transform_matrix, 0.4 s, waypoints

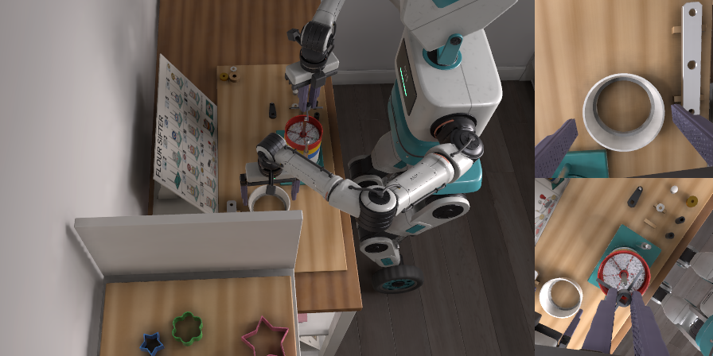R 414 49 288, 0 0 -100, -91 -40 0, 19. L 521 224 86, 0 0 -100, 100 8 0, 128. Base. Camera 602 1020 1569, -5 -50 -86, -100 5 2
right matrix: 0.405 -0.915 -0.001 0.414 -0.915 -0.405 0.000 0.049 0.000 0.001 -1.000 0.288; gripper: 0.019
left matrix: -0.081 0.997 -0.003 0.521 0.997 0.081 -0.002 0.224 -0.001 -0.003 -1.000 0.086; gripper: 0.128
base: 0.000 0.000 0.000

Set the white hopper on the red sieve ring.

right matrix: 0.413 -0.911 -0.002 0.414 -0.911 -0.413 -0.001 0.049 0.000 0.002 -1.000 0.244; gripper: 0.001
left matrix: -0.081 0.997 -0.003 0.521 0.997 0.081 -0.002 0.224 -0.002 -0.003 -1.000 0.053
